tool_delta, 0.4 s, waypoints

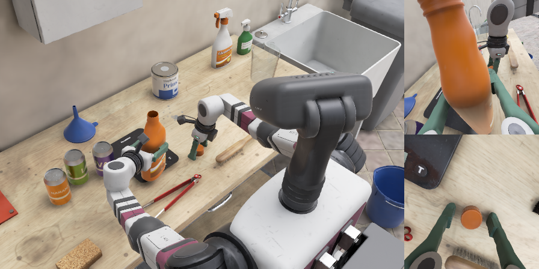R 27 1063 1045, -15 98 9, 50 0 86, 65. L -115 929 928, 39 29 87, 91 0 -41, 58. Camera 1080, 3 69 72, 100 -4 0

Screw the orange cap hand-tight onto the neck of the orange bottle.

R499499499500500500460 L502501498500500500490
